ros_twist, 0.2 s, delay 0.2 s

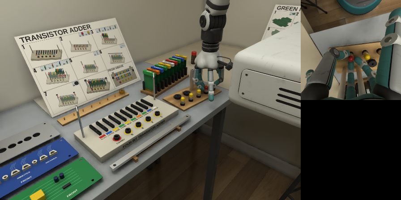R 456 -199 37, 0 0 -100, 92 40 0, 20, tips 0 -18 147, 113 -37 129, 11 14 147, -11 15 147, -113 -37 129. Base. Camera 29 490 441, 64 -58 -50, -69 -72 -4

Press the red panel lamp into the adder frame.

twist: {linear: {x: 0.000, y: 0.000, z: 0.010}, angular: {x: 0.00, y: 0.00, z: 0.00}}
gripper: {position: 0.000}
thumb: {thumb_x: 0.000, thumb_y: 0.000, thumb_z: 0.001}
index: {index_x: 0.000, index_y: 0.000, index_z: 0.000}
middle: {middle_x: 0.007, middle_y: 0.008, middle_z: -0.003}
ring: {ring_x: 0.008, ring_y: -0.011, ring_z: 0.001}
little: {little_x: 0.000, little_y: 0.000, little_z: 0.000}
cmd_vel: {linear: {x: 0.000, y: 0.000}, angular: {z: 0.00}}
